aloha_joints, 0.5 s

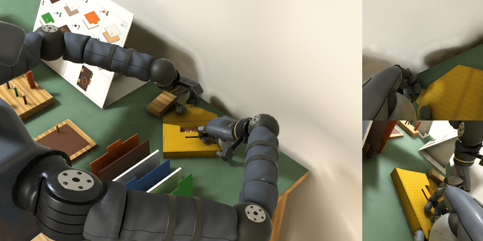R joints 66 45 -75 80 121 -60 -71, 551 -147 16, 1 23 -97, 2 97 23, 23, tips 17 20 106, 16 73 108, 6 43 74, -10 40 66, -21 39 59. L joints 78 14 -94 76 45 -72 81, 644 25 -4, -3 -1 -100, -99 -17 3, 14, tips 17 -27 106, 17 -67 107, 6 -43 74, -10 -40 66, -22 -39 60. Torso joints 597. Camera -185 -735 1033, 52 50 -69, 68 -73 -1
[1.363, 0.247, -1.642, 1.318, 0.791, -1.253, 1.416, 0.14, 0.017, -0.027, 0.106, 0.017, -0.067, 0.107, 0.006, -0.043, 0.074, -0.010, -0.040, 0.066, -0.022, -0.039, 0.060, 1.144, 0.789, -1.313, 1.392, 2.104, -1.052, -1.243, 0.24, 0.017, 0.020, 0.106, 0.016, 0.073, 0.108, 0.006, 0.043, 0.074, -0.010, 0.040, 0.066, -0.021, 0.039, 0.059, 0.597]

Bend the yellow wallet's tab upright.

[1.372, 0.261, -1.713, 1.422, 0.633, -1.260, 1.571, 0.15, 0.018, -0.026, 0.106, 0.017, -0.067, 0.108, 0.006, -0.043, 0.074, -0.010, -0.040, 0.067, -0.021, -0.039, 0.060, 1.142, 0.785, -1.317, 1.388, 2.100, -1.050, -1.242, 0.26, 0.016, 0.020, 0.106, 0.015, 0.075, 0.110, 0.006, 0.043, 0.074, -0.010, 0.040, 0.066, -0.021, 0.039, 0.060, 0.596]
